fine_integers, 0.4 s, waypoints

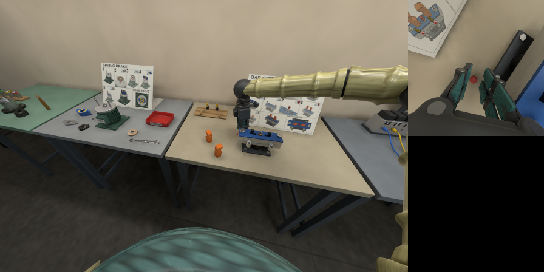R 768 -47 52, 5 -17 -98, -97 -26 -1, 27. Base. Camera 132 20 532, 72 18 -67, 24 -97 0
76773,-4740,5213,23999,-18448,2236,2691,0,0,0

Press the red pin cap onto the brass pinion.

76851,-4860,3647,23948,-18528,2201,2692,18,6,8
